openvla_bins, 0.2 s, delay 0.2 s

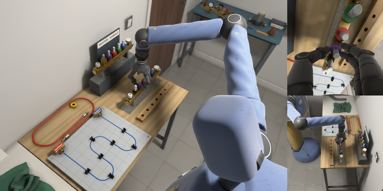R -26 -73 1377, -7 68 73, 96 25 -14, 30, tips 0 -27 176, 15 26 177, -15 26 178. Camera 1118, 9 -66 -75

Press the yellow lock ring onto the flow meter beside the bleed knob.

125 117 113 128 130 130 75 128 127 128 128 128 128 128 128 128
